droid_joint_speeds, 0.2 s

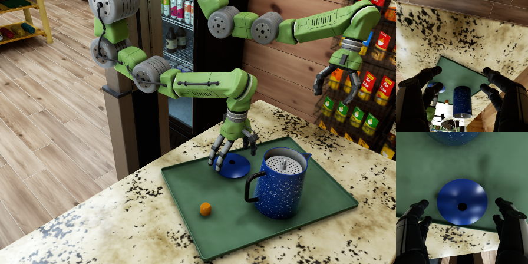R joints -11 -14 77 43 130 134 -116, 504 -115 48, 0 0 -100, -22 -98 0, 126, tips 18 -71 147, 18 72 147, -18 72 147, -18 -72 147. L joints 10 37 45 33 138 152 -60, 648 215 191, 3 -34 -94, 100 8 0, 77, tips 18 47 147, 18 -46 147, -18 -46 147, -18 46 147. Torso joints 827. Base. Camera 962 -796 730, -54 60 -59, 74 68 2

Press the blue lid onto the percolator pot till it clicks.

[0.00, 0.04, -0.23, 0.07, 0.14, -0.21, 0.14, 0.00, 0.000, 0.000, 0.000, 0.000, 0.000, 0.000, 0.000, 0.000, 0.000, 0.000, 0.000, 0.000, 0.00, 0.00, 0.00, 0.00, 0.00, 0.00, 0.00, 0.38, 0.000, 0.000, 0.000, 0.000, 0.000, 0.000, 0.000, 0.000, 0.000, 0.000, 0.000, 0.000, 0.000, 0.000, 0.000, 0.00]
